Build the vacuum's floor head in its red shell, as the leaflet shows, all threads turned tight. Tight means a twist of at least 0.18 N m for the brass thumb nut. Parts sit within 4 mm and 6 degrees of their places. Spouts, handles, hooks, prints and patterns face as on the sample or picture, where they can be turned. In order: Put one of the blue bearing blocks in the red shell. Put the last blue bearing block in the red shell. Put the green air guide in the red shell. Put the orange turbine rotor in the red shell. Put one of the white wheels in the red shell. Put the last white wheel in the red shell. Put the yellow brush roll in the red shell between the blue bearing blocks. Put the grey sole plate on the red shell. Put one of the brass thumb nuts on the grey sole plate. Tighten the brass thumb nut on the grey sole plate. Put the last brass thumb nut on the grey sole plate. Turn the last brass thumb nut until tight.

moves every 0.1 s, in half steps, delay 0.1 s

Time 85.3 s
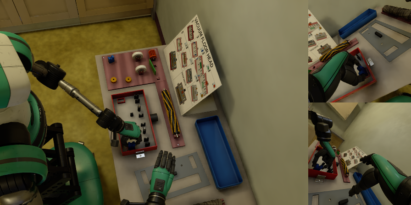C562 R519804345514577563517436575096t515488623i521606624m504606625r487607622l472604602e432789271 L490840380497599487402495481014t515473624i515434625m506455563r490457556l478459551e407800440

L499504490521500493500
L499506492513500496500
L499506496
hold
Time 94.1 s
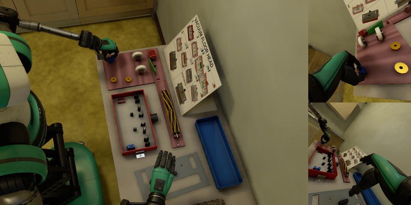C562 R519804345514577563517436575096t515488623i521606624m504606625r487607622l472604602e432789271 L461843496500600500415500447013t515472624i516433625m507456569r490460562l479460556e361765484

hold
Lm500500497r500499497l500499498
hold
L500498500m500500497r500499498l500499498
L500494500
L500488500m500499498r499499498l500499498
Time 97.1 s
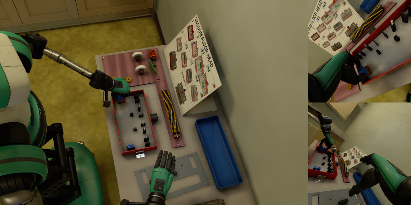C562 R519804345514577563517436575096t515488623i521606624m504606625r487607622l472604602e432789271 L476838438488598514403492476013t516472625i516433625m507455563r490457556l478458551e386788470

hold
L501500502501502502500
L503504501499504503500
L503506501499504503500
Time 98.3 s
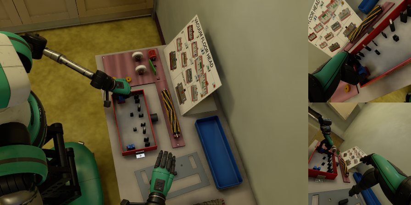C562 R519804345514577563517436575096t515488623i521606624m504606625r487607622l472604602e432789271 L477840438490599510403492478013t516472625i516433625m507455563r490457556l478458551e385788470

L492504509484502484500
L496506506490500489500
L499506503
hold
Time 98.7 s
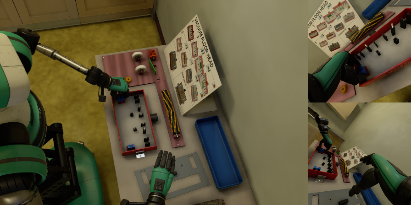C562 R519804345514577563517436575096t515488623i521606624m504606625r487607622l472604602e432789271 L476842439499600501402499479013t516472625i516433625m507455563r490457556l478458551e378785473

hold
hold
L501504502
L500508500
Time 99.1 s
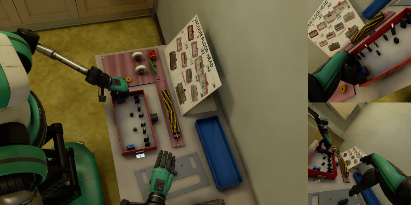C562 R519804345514577563517436575096t515488623i521606624m504606625r487607622l472604602e432789271 L476842439499600501402499479013t516472625i516433625m507455563r490457556l478458551e378785473

L500510500
L500508500
hold
L500502500
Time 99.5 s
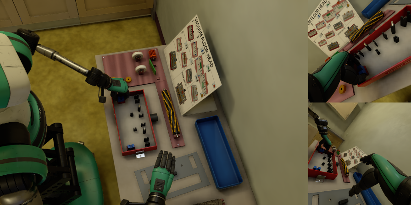C562 R519804345514577563517436575096t515488623i521606624m504606625r487607622l472604602e432789271 L476844439499600501402499479013t516472625i516433625m507455563r490457556l478458551e378785473

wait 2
Lt500494499i500505499
Lt500501500i500501500
Li500499500
Lt500502500i500498500
Lt500502500i500498500
Lt500503500i500497500
Lt500506500i500496500m500501504r500502504l500501503
Lt500504500i500497500m500501507
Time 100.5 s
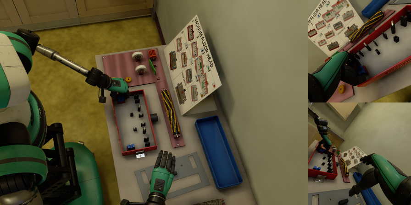C562 R519804345514577563517436575096t515488623i521606624m504606625r487607622l472604602e432789271 L476844439499600501402499479019t516476625i515429625m507455563r490457556l478458551e378785473

Lm500502507r500502507l501502506
Lt499502499m500500506r500500504
Lm500500504r500500504l500500503
Lt499503500m500499503r500500502l500500502
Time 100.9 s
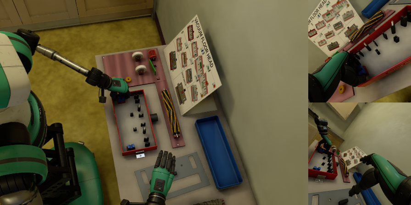C562 R519804345514577563517436575096t515488623i521606624m504606625r487607622l472604602e432789271 L476844439499600501402499479021t516478624i515427625m507457571r490459562l479461557e378785473

Lr500500502l500500502
Lm500500501r500500502
Lt499503500
L498488501r500501501
L498464501r500501501e505486515
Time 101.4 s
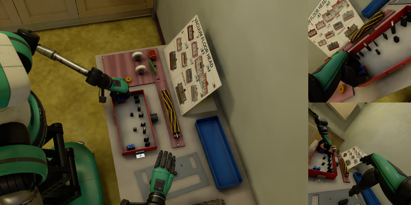C562 R519804345514577563517436575096t515488623i521606624m504606625r487607622l472604602e432789271 L476844439499600501402499479022t515479624i515427625m507457574r490459565l478461559e378785473

L500434500501500496500e501478521
L501410502502498487500t500499500e491472524
L510406518505494477500
L527422544508494472500t501498500
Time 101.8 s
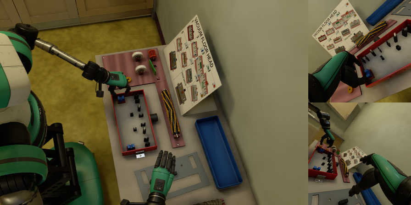C562 R519804345514577563517436575096t515488623i521606624m504606625r487607622l472604602e432789271 L477829440506600502403506478024t514481624i515427625m507457574r490460566l478460559e377781477

L546446563507494470500
L558472576508492474500
L565490582508492480500
L567496583506494485500
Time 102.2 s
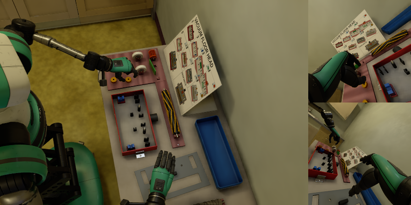C562 R519804345514577563517436575096t515488623i521606624m504606625r487607622l472604602e432789271 L488819454525597509407526474023t515480624i515427625m507457574r490460566l478460559e376777480

L567498583504494492500
L569498583501492502500
L570504580497492509500
L570512580494494515500
